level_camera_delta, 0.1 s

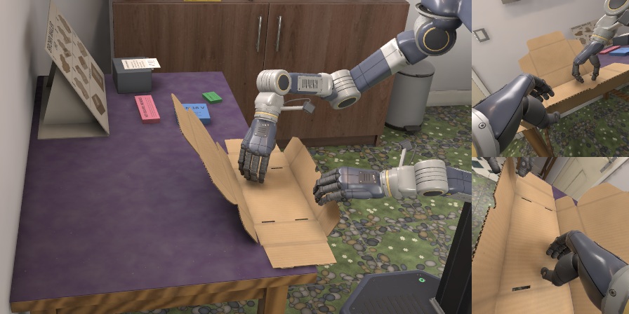R 123 859 1366, 0 100 0, -27 0 -96, 29, tips 15 24 123, 21 67 124, 4 67 124, -13 71 122, -28 73 110. L 270 810 1216, -47 80 37, 88 47 10, 36, tips 15 -21 124, 21 -72 126, 4 -72 125, -13 -73 122, -28 -75 109. Base. Camera 876, 3 51 86, 100 -7 0

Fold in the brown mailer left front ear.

R501516500500500499485t500507499i500498500m500500500l500500500 L502503485511487493501t500500500i500500500m500500500r500500500l500500500 B500500500
